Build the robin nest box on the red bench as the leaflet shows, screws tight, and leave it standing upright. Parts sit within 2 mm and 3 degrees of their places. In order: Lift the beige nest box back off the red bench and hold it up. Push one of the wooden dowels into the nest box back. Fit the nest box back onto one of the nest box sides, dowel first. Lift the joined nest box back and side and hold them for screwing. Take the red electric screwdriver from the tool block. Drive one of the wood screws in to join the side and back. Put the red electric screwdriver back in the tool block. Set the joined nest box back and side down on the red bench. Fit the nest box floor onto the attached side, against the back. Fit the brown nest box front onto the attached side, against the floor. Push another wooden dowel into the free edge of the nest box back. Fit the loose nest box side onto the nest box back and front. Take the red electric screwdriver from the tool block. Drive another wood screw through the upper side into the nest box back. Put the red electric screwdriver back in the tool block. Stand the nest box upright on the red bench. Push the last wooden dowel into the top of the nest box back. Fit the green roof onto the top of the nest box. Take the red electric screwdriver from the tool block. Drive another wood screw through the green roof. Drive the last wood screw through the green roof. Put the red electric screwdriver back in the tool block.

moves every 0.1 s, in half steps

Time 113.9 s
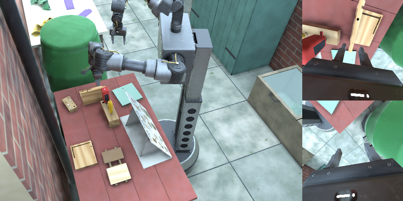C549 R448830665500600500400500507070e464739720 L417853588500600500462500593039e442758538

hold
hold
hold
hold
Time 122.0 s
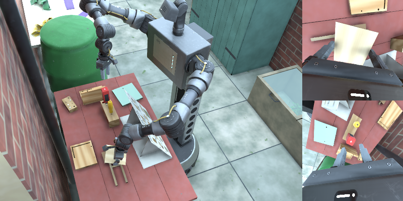C549 R438810558498599486462486408041e415724622 L457869464471593524507477597105e531774447

R537440382487440506500 L479404603529554547500
R539440382487440506500e536468432 L481404604529554547500
R537442388488444504500e539470435 L483404603529556547500
R530454413490456505500e533476450 L486404601529556547500
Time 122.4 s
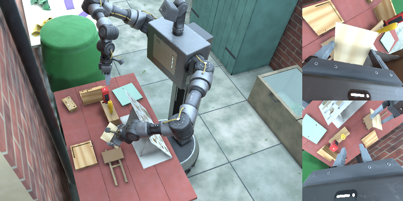C549 R446797535503597478503478403041e422718607 L453850485459574554551470581105e540772443

R520468439490468503500 L488402602529554549500
R509482469493482502500 L487402604529554549500
L489402605529556547500
L491404599528554546500
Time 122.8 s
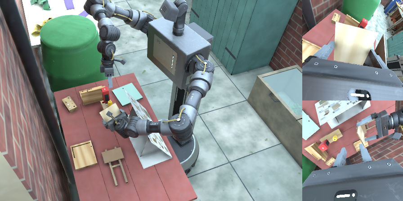C549 R449793526505597474519474405041e426716603 L451830506465547581585480549105e538774444

L493412589526550544500
L496430569522540534500
L498450551514528525500
L499474525508514514500
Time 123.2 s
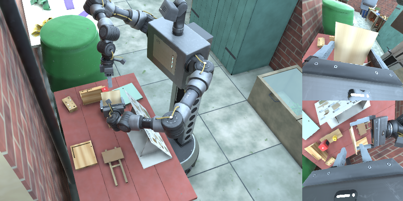C549 R448793527505596474518474405041e425716603 L450815520481528594598498521105e530775447

L501490509
hold
hold
hold
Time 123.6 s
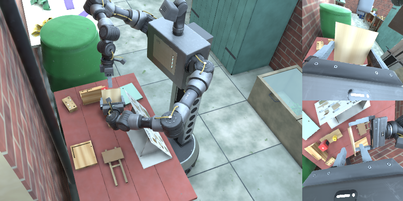C549 R448793526505596474518474405041e425716603 L450814521482526595598500519105e530775448

R501510498
R501522496
R503540491
R505552487502502501500 L500500500
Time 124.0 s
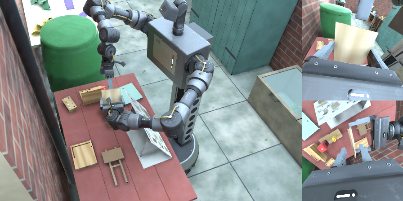C549 R449797526505596474518474405041e425719601 L450814521482526595598500519105e530775448

R506560485
R506558485
R506546489
R505532493
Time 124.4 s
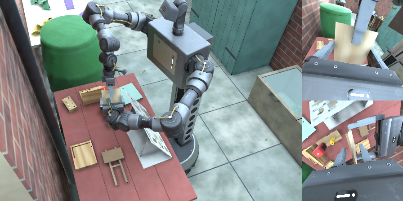C549 R450809523504597475518475405041e423726595 L450814521482526595598500519105e530775448

hold
R500504500
R500500500
R500500500500500500460
hold
